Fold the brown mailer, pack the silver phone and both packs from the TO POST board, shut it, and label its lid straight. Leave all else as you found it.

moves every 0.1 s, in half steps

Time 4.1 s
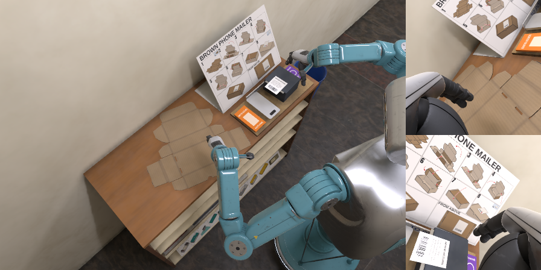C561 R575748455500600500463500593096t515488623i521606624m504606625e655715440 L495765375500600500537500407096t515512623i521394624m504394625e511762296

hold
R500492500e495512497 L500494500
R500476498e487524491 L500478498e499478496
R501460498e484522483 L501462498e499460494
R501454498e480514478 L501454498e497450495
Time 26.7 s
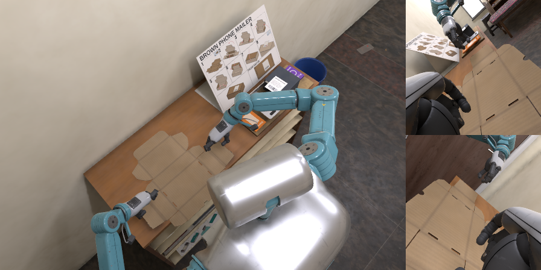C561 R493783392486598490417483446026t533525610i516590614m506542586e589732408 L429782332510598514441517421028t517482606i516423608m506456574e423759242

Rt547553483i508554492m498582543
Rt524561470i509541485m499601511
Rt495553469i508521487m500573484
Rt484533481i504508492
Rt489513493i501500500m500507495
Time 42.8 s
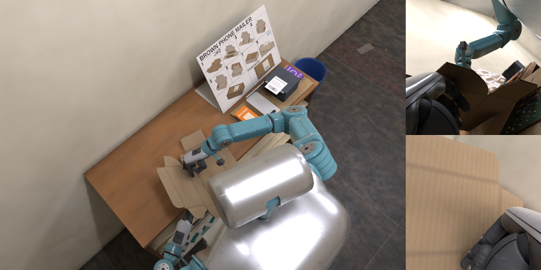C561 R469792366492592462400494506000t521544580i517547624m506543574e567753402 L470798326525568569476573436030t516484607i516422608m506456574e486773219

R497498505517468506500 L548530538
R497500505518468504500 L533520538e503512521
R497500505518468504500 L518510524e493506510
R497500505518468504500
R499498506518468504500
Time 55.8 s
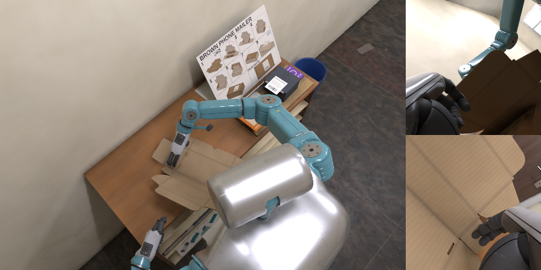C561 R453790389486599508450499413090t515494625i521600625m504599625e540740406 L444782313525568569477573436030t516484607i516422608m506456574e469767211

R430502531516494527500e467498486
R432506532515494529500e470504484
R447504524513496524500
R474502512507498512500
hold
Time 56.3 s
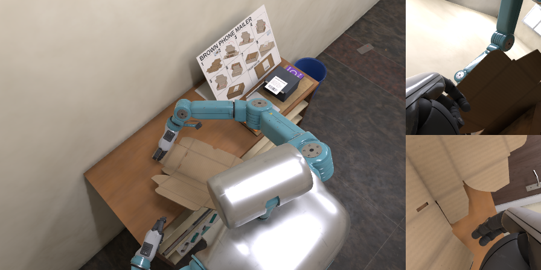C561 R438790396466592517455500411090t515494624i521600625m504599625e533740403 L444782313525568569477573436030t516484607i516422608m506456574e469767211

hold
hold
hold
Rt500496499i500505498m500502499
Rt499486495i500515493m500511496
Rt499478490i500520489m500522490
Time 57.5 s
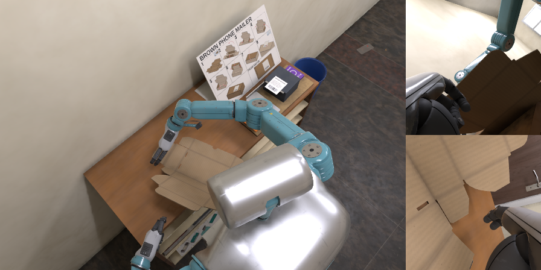C561 R438790396465592518455500411096t515464606i521630607m504630608e533740403 L444782313525568569477573436030t516484607i516422608m506456574e469767211

R496514500t500509507i500492507m500491507
R492524503t500512509i500489509m500489509
R492528503t500510508i500489509m500489509
R492526503t500507505i500495504m500496504
R493522501t500504503i500495504m500495504
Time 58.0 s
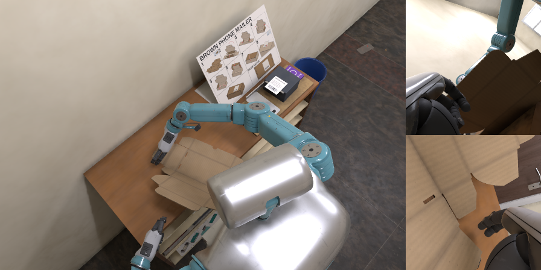C561 R437796397465592517455500411096t515477617i521617618m504617619e530742400 L444782313525568569477573436030t516484607i516422608m506456574e469767211

R495518502i500497501m500499500
R496516503t500503501i500489504m500494502
R496514503t500497498i500499501m500499501
R497508501t499500500i500502500
Rt500508503i500497501m500498501
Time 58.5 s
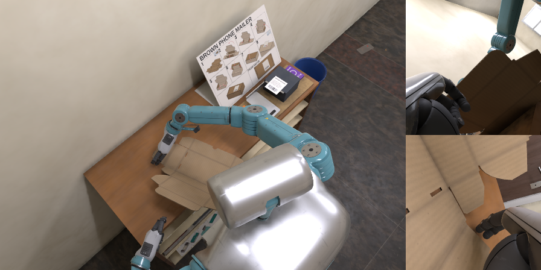C561 R435800397465592517455500411096t515479618i521613620m504614621e529743398 L444782313525568569477573436030t516484607i516422608m506456574e469767211

Rt501501501i500501500m501500500
R500500500t500499499i500502499m500501499
hold
Rt500505503i500493503m500494503
Rt500509505i500488505m500489504
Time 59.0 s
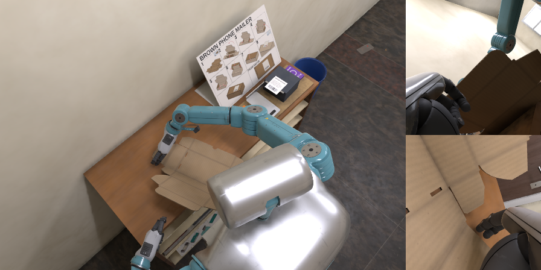C561 R435800397465592518455500411096t515481619i521612621m504613621e529743398 L444782313525568569477573436030t516484607i516422608m506456574e469767211

Rt500510505i500489505m500489504
Rt500504501i500501500m500499500
Rt500503500i500501500m500503500
Rt500508501i500495501m500501500
Rt500512503i499489503m500497501
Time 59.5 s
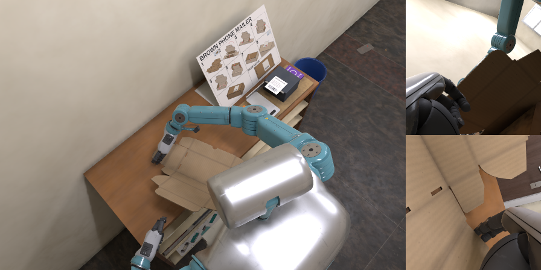C561 R435800397465592518455500411096t515489623i521606624m504607624e529743398 L444782313525568569477573436030t516484607i516422608m506456574e469767211

Rt501511502
Rt501513503i500489503m500495501
Rt501515504i500485504m500491501
Rt501518504i500484504
Rt500519504
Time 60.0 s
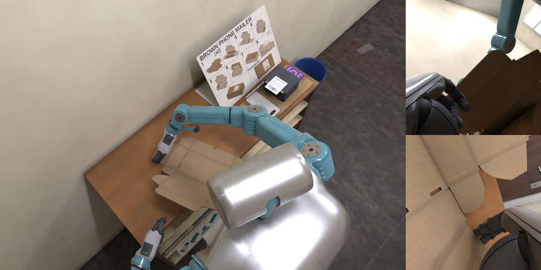C561 R435799397465592517455500411096t515489623i521603625m504603625e529743398 L444782313525568569477573436030t516484607i516422608m506456574e469767211

hold
hold
hold
R500500509500504500500
R500498520500510500500
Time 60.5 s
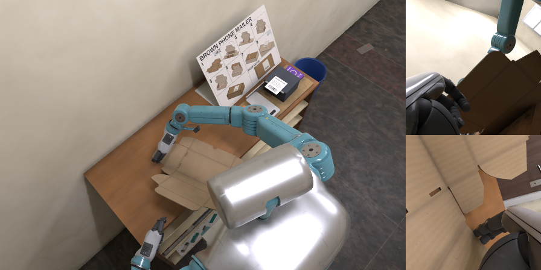C561 R435799398466592518453500412096t515489623i521603625m504603625e529743398 L444782313525568569477573436030t516484607i516422608m506456574e469767211

R499498526500514500500
R497498530500516500500
R501500536500522500500
R506500538499526502500
R513502539500528500500t501506501i500498500m500498500
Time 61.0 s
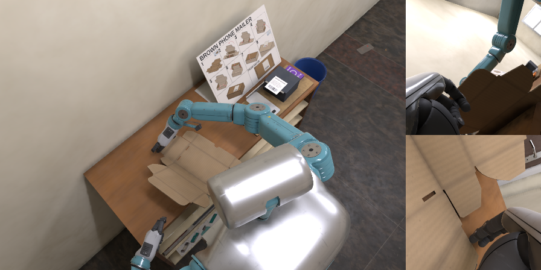C561 R436799407470592524437500423073t515506627i521591628m504597626e531743400 L444782313525568569477573436030t516484607i516422608m506456574e469767211

R514500535500528500500t501496499i500503499m500501500
R518500533500528500500
R519502529500528500500m500501500
R522500528500530500500t500489498i500506499m500502500e534492516
R524500525499528502500t500489498
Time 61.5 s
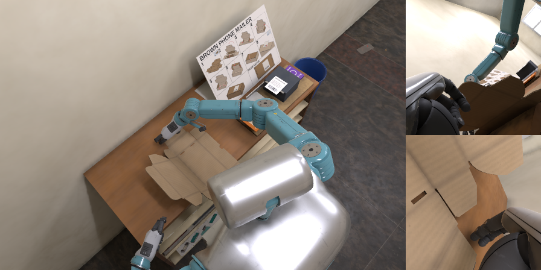C561 R442799416478592532419500442086t515497625i521598626m504598626e539742404 L444782313525568569477573436030t516484607i516422608m506456574e469767211

R516500514499518502500t501490498i500503499
R507502503500506500500t501494498
hold
Rt501499499
Rt500501500
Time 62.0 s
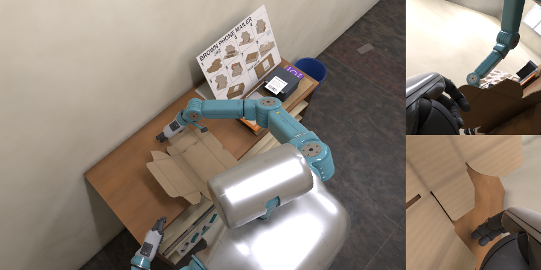C561 R443799417479592533416500446094t515490623i521599626m504599626e542742405 L444782313525568569477573436030t516484607i516422608m506456574e469767211

Rt500502500
R500498500t500500501i500503500m500503500
R500492500t501494498i500509498m500509499
R500486500t501491497i500509497m500510498
R500484500t500495498
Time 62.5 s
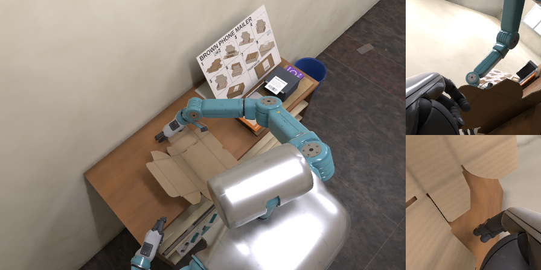C561 R443797417479592533416500446096t516484621i521606624m504608624e542741406 L444782313525568569477573436030t516484607i516422608m506456574e469767211

R500484500
R504484502t499495497i500510495m500507496
R507486503500498500500t500494496i500512493m500507495
R516490508500494500500t500495497i500511494
R522492510500490500500m500502499
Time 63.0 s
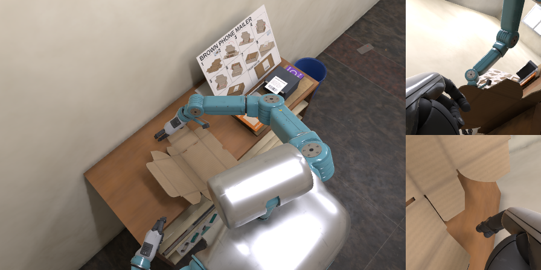C561 R446794418478592532417500444096t515478618i521614620m504616619e544740407 L444782313525568569477573436030t516484607i516422608m506456574e469767211

R525494512500490500500t502499500
R525494512500490500500t500500499i500504497
R516498508t499500500
R507500503
hold
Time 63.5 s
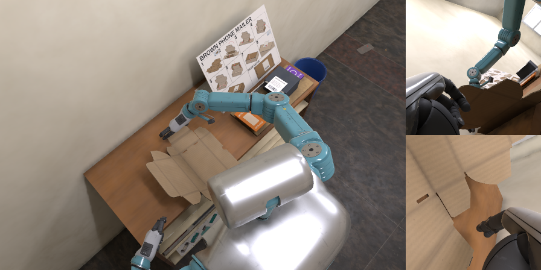C561 R450793420476592531421500439096t515478618i521615620m504616620e548739408 L444782313525568569477573436030t516484607i516422608m506456574e469767211

hold
hold
R492508507491498491500t500502501i501502499m500498501
R486518516481498484500i500498500m500497502
R483520516479498483500t500503501i500498500
R488518512482498487500i500500499
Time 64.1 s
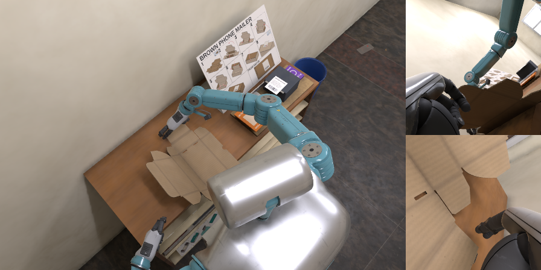C561 R448796422484596521421500438096t515480619i521610622m504614621e539739406 L444782313525568569477573436030t516484607i516422608m506456574e469767211

R492514507490498493500i500502498
R496514503497500496500i500503497
R499514502
R499512502
R499508502
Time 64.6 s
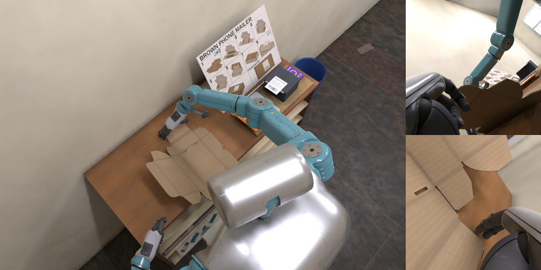C561 R447799423487598516422500438096t515481619i521612620m504613622e533739403 L444782313525568569477573436030t516484607i516422608m506456574e469767211

hold
hold
hold
Rt500504503i500497502m500494503
Rt500510505i500492505m500488504
Rt500512505i500491505m500488503
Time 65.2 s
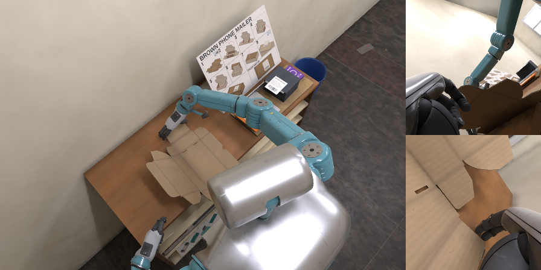C561 R447800423487598516422500438096t515485622i521610622m504607624e533739403 L444782313525568569477573436030t516484607i516422608m506456574e469767211

Rt501505502i500492503m500496501
Rt500499500i501500500
Rt500503501i500499500m500498500
Rt500509502i500497501m500497500
Rt500511503i500494502m500496501
hold
